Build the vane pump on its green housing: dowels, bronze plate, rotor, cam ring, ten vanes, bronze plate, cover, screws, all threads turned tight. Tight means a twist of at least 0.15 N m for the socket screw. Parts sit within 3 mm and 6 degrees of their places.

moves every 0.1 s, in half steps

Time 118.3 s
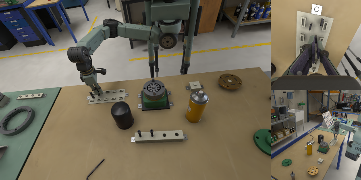C549 R426641373500600500483500599003e447595459

R504470498500502500500
R520454496500506500500
R538444492502510499500
R564436483502518499500
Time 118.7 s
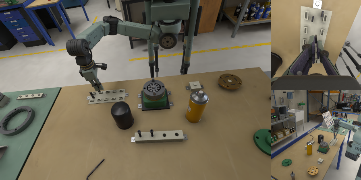C549 R431631371500600500489500599003e448590458

R586434477500526500500
R604436474500532500500
R614438472500534500500
R622442468501534497500e512462462
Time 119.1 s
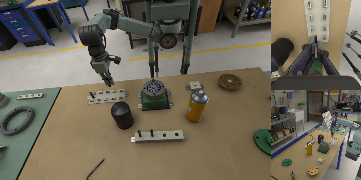C549 R453618366499600500511500599003e451580454

R626446469499534498500e507476451
R624456470499534498500e503488442
R628460468499536498500e507482436
R628468468501536497500e508486424
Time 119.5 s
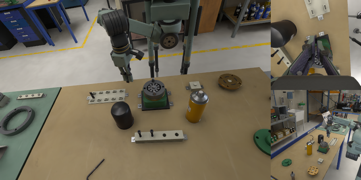C549 R479608359500600500535500594003e453575443

R630476467501534497500e519474424
R623492468499532498500e525470432
R616508471500532500500e521486428
R591528478499526498500e510506439
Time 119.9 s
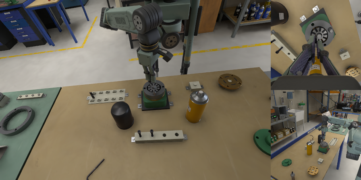C549 R504608353499600501555500583003e457570428

R560544482499518498500
R531544491499510498500
R512534497
R502518499499502498500
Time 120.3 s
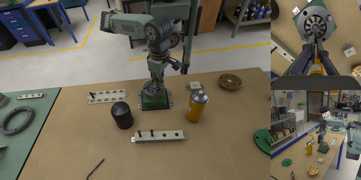C549 R510616351500600500561500580003e457572422

hold
R500500500
hold
R500502500
R500506500
R500510500
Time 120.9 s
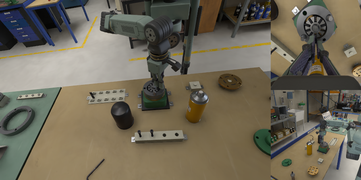C549 R510616351500600500561500579003e457573422

R500512500
R500512500
R500510500
R500512500
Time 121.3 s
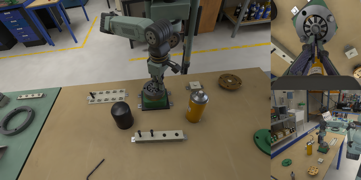C549 R510619351500600500561500579003e456574422

R500512500
R498512501
R498512501
R500512500
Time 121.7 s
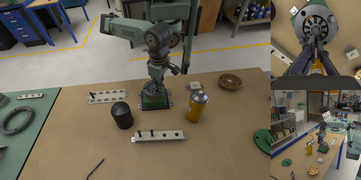C549 R510621351500600500561500579003e456575422

R500510500
R500506500
hold
hold
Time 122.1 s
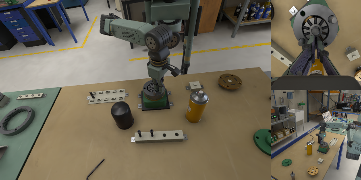C549 R510623351500600500561500579003e456575422

R500500500500500500510
R500500500500500500507
hold
hold
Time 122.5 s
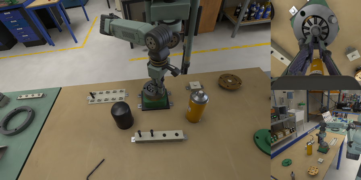C549 R510623351500600500561500579013e456575422

hold
hold
hold
R500490500
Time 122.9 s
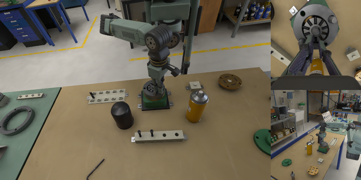C549 R510623351500600500561500579013e456575422

R500476500
R498464501
R492460501500500500504
R471464504500496500500
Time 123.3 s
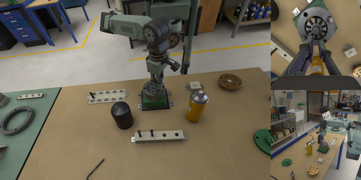C549 R509615351500600500561500579014e457573423

R448472510500492500500
R421484515500490500500
R397494519500486500500
R380504520501482502500
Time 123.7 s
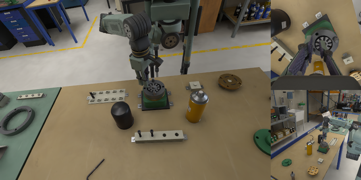C549 R491612355501600500554500584017e453577431

R375512520501480502500
R374518521501480502500e488516562
R373522523500480500500e494508562
R374524522501480502500e494514551
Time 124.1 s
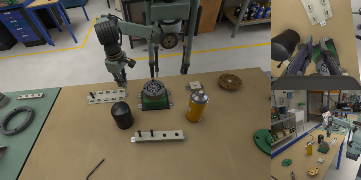C549 R465616359501600500541500591017e450582443

R373530523501480502500e498508545
R375534520499480503500e498506536
R376536522499480503500
R380542520501480502500
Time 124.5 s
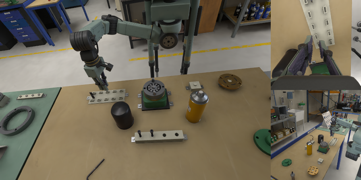C549 R439623364501600500527500596017e449586450

R388546519501482502500e496516511
R406548515499484503500e500502509
R427544512499488503500
R451540508
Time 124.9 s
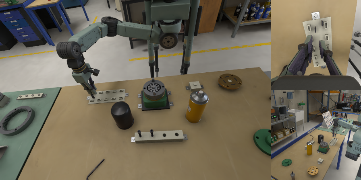C549 R421633367501600500518500598017e448589451

R473534503500496500500
R489520500
R497508499
R500502500499500503500
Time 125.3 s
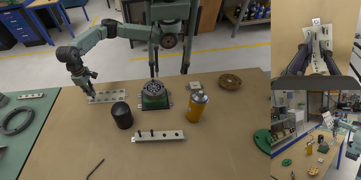C549 R419636368501600500516500599017e447592451

hold
hold
hold
R500508500500496500500
R500518500500494500500
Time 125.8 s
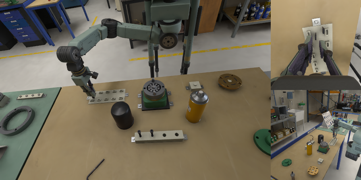C549 R419637368500600500515500599017e447592452

R500524500
R500524500500498500483
R500514500
hold
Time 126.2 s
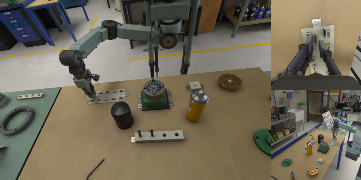C549 R419641368500600500513500599013e446594453

hold
hold
hold
hold
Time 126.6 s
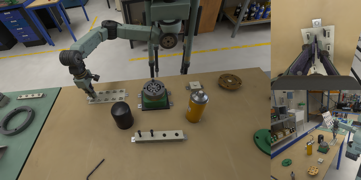C549 R419641368500600500513500599003e446594453

hold
R500498500
R500488500
R502472499
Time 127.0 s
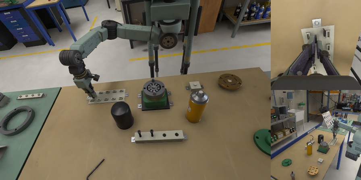C549 R419640368500600500513500599003e446594453

R514452498
R531438495
R556428493502498499500
R581428491502496499500
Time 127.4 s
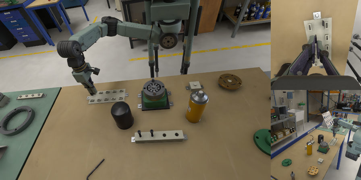C549 R425629367500600500513500599003e448587452

R600432489500496500500
R610440487500496500500
R616450486501496497500
R620456485501496497500
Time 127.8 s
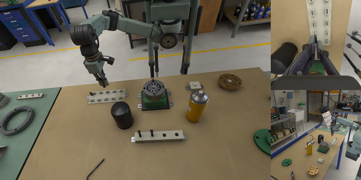C549 R447616364499600500510500600003e451579451

R618462485501496497500e508478474
R623466486499496498500e503492466
R624474485499496498500e505490461
R626478484e505490452
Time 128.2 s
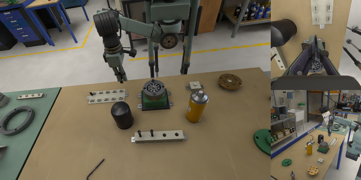C549 R471609361499600500507500600003e452576445

R629484485501496497500e506494438
R626492484e509494435
R620506485500496500500
R610516487500496500500
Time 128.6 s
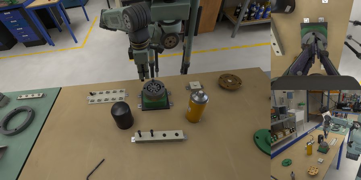C549 R497607358499600500505500600003e455573433

R591528488
R564538492
R535538495
R514530498499498498500
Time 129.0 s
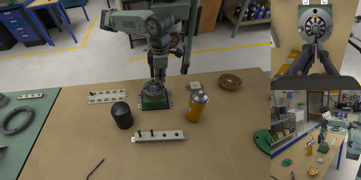C549 R511614356499600500503500600003e457572425

R504516498
R500506500499500498500
R500500500
hold
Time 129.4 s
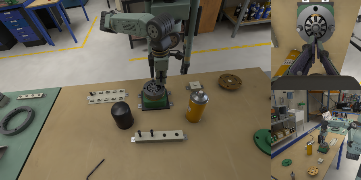C549 R512616356500600500503500600003e456573425

R500500500
R500504500
R498510501
R497512499
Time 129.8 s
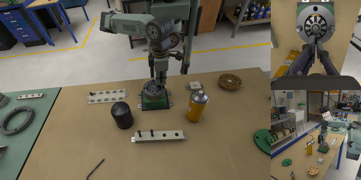C549 R512617356500600500503500600003e456573425

R497512499
R500512500
R500512500
R500512500
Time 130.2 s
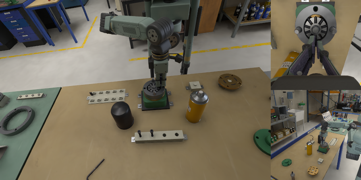C549 R511620356500600500503500600003e455575425

R500512500
R498512501
R498512501
R500510500
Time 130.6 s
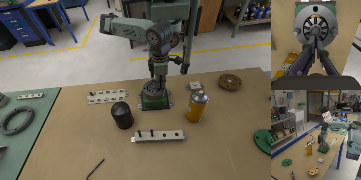C549 R511622356500600500503500600003e455576425

R500506500
hold
hold
R500500500500500500510
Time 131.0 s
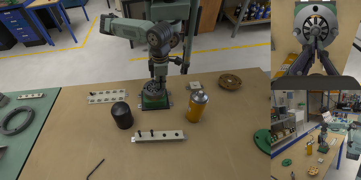C549 R511623356500600500503500600003e455576425

R500500500500500500507
hold
hold
R500498500
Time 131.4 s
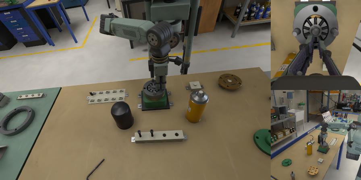C549 R511623356500600500503500600013e455576425

R500488500
R498476501
R487466501
R471460504500500500504
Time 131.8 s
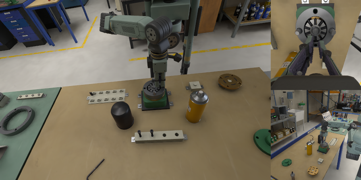C549 R510617356500600500503500600013e455575426

R443466510
R417476515e485510550
R392488519
R383498521
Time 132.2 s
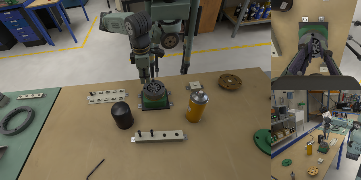C549 R492613360501600500503500600017e452577435

R374508522501502502500
R373514523e487530554
R374518522e499504562
R376522522e503498556
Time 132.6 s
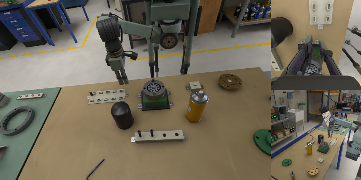C549 R465616364501600500504500600017e450583447

R378524521
R378528521
R376534522501502502500e501504528
R378536521e503498523
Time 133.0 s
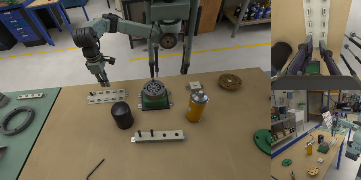C549 R440622369501600500505500600017e449585455

R384540520e499508512
R390546518
R408546514
R428544510
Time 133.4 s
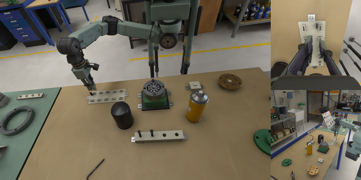C549 R419631373501600500505500600017e448589456

R456538504
R478532501
R491518500
hold
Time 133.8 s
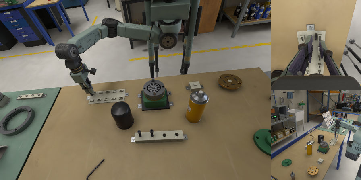C549 R415636373500600500505500600017e447593456

hold
R502500499
hold
R500502500500504500500
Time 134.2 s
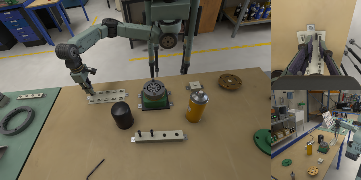C549 R415636373500600500505500600017e447593456

R500506500500508500500
R500514500500510500500
R502520499500508500500
R500520500499506498500
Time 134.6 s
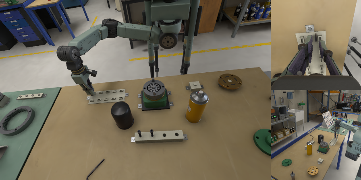C549 R415639373500600500511500599017e447593456

R500518500500502500483
R500512500500500500500
hold
hold
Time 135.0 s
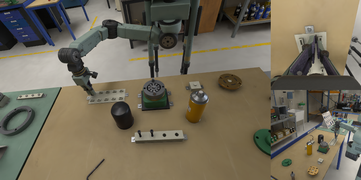C549 R415641373500600500511500599004e447595456

hold
hold
hold
hold
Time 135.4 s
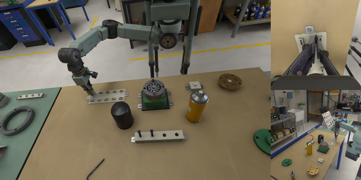C549 R415641373500600500511500599003e447595456

hold
R500488500
R500474500
R514460498500498500500
R531452497500494500500
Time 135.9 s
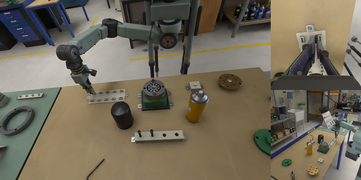C549 R416637373500600500511500599003e447593456

R558444492500488500500
R578438490500482500500
R601438486500478500500
R612440486502474499500
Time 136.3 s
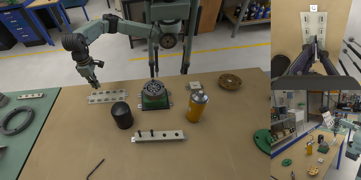C549 R431625371499600500499500600003e449586457

R618446485501472497500
R618450485501474497500
R624454485501474497500
R628458483499472498500e511466471
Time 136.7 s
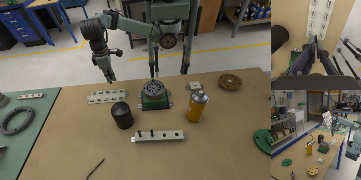C549 R456614368499600500480500598003e451580454

R624464485499474498500e508474464
R626468484501474497500e504484450
R630476482501474497500
R632484482501472497500e507488431
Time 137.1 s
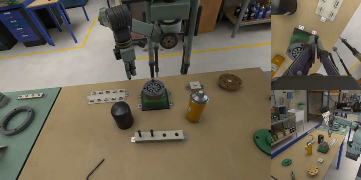C549 R482607365499600500462500593003e453575445

R624496483499474498500e508494429
R614510485499476498500
R593528488499480498500
R566540491499486498500
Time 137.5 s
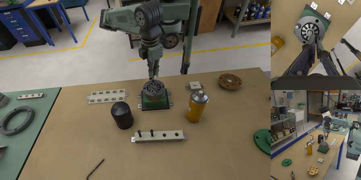C549 R505609362499600500447500585003e455573432

R537544495501492497500
R516534497
R504520498
hold
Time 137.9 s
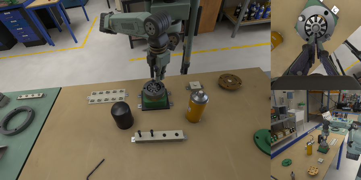C549 R510616361500600500444500583003e454576428

R500502500
R500500500
hold
R500502500
R500508500
